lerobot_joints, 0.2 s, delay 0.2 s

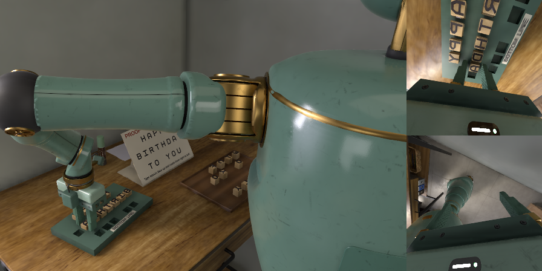R joints 4 140 3 137 151 -69 54, 272 -309 317, 0 0 -100, 0 -100 0, 110. L joints 69 112 -111 109 -111 55 -41, 152 575 33, 0 0 -100, -42 -91 0, 31. Torso joints 514. Base. Camera -518 249 643, 89 6 -46, 8 -100 3
{"right_j1.pos": 3.5, "right_j2.pos": 140.3, "right_j3.pos": 2.9, "right_j4.pos": 137.1, "right_j5.pos": 151.1, "right_j6.pos": -69.1, "right_j7.pos": 54.4, "right_grip.pos": 100, "left_j1.pos": 69.0, "left_j2.pos": 111.6, "left_j3.pos": -111.5, "left_j4.pos": 109.2, "left_j5.pos": -111.3, "left_j6.pos": 54.9, "left_j7.pos": -40.6, "left_grip.pos": 28, "t1.pos": 513.7, "forward.pos": 0.0, "left.pos": 0.0, "turn_left.pos": 0.0}

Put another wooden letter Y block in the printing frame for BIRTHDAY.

{"right_j1.pos": 3.6, "right_j2.pos": 140.3, "right_j3.pos": 2.8, "right_j4.pos": 137.1, "right_j5.pos": 151.0, "right_j6.pos": -69.1, "right_j7.pos": 54.4, "right_grip.pos": 100, "left_j1.pos": 68.0, "left_j2.pos": 113.9, "left_j3.pos": -107.6, "left_j4.pos": 111.5, "left_j5.pos": -111.4, "left_j6.pos": 58.3, "left_j7.pos": -42.2, "left_grip.pos": 28, "t1.pos": 513.7, "forward.pos": 0.0, "left.pos": 0.0, "turn_left.pos": 0.0}
